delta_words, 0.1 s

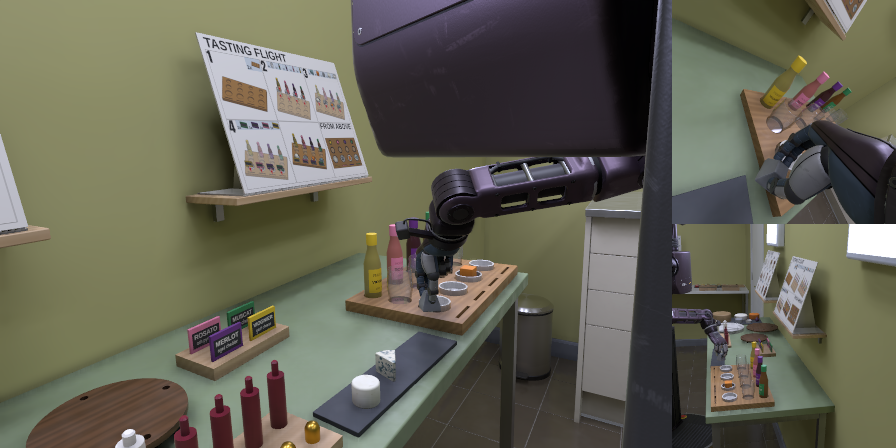R 149 253 704, -1 100 0, -6 0 100, 18, tips 13 22 104, 20 53 105, 5 53 105, -9 35 47, -18 35 43. Base. Camera 1178, -1 18 98, 100 4 0

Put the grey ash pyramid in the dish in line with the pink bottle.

R right 21 up 6 away 39 cw 10 close 14t501512497i499493498m500494498r500500500l500500500 B500500500
